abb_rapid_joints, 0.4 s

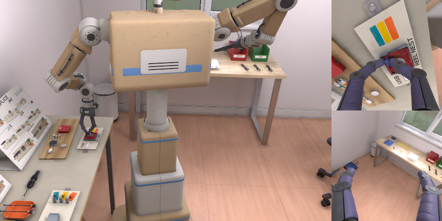R joints 30 132 -103 144 41 10 146, 270 -443 468, 88 23 -41, 34 -92 21, 126, tips 0 -74 146, 0 74 147. L joints 10 39 -39 85 -72 -52 156, 205 347 39, -12 8 -99, -61 -80 1, 9, tips 0 13 146, 0 -13 147. Torso joints 722. Base. Camera -1309 254 1001, 85 -19 -49, -21 -98 3
T_ROB_R: MoveAbsJ [30.3,132.1,-103.2,143.6,40.9,10.4,145.7], vmax, fine, tool0;
T_ROB_R: g_MoveTo 126.1;
T_ROB_R: Set_thumb [0.0,-74.4,146.1];
T_ROB_R: Set_index [0.0,73.6,146.7];
T_ROB_L: MoveAbsJ [9.8,38.6,-39.4,84.9,-71.9,-51.5,156.4], vmax, fine, tool0;
T_ROB_L: g_MoveTo 8.7;
T_ROB_L: Set_thumb [0.0,12.6,146.0];
T_ROB_L: Set_index [0.0,-12.7,146.7];
Set_torso [722.2];
Set_base [0.0,0.0,0.0];

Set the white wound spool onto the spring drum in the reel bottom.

T_ROB_L: MoveAbsJ [9.8,38.8,-39.0,85.9,-73.4,-51.6,157.7], vmax, fine, tool0;
T_ROB_L: g_MoveTo 13.1;
T_ROB_L: Set_thumb [0.0,15.2,146.0];
T_ROB_L: Set_index [0.0,-14.4,146.7];
